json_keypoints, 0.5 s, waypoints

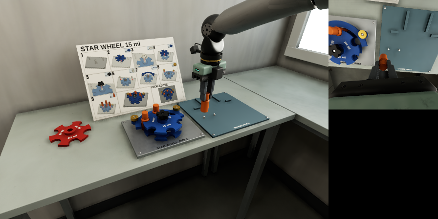R 641 -148 115, 0 0 -100, -21 -98 0, 21. Base. Camera 336 399 422, 58 -63 -51, -73 -68 0
{"arm": {"points": [641.5, -147.9, 235.4, 645.5, -127.9, 115.4, 636.9, -167.9, 115.4]}, "base": [0.0, 0.0, 0.000]}

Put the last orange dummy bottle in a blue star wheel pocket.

{"arm": {"points": [723.4, -65.9, 240.9, 725.6, -56.1, 120.9, 721.4, -75.7, 120.9]}, "base": [-0.1, 0.1, 0.000]}
